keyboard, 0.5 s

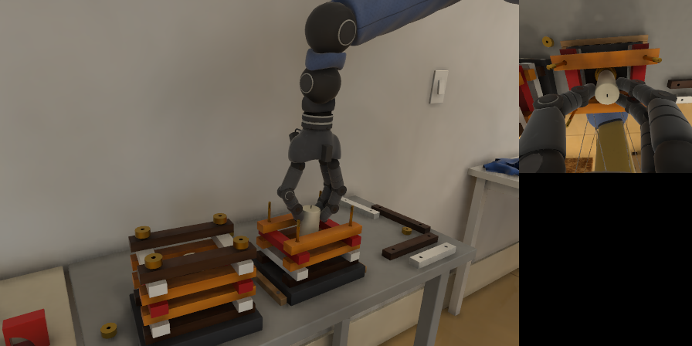R 113 310 706, -1 100 0, 91 1 41, 30, tips 0 -27 176, 15 26 178, -15 26 178. Base. Camera 456, 1 31 95, 100 -2 0

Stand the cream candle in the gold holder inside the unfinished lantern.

> f23 x15
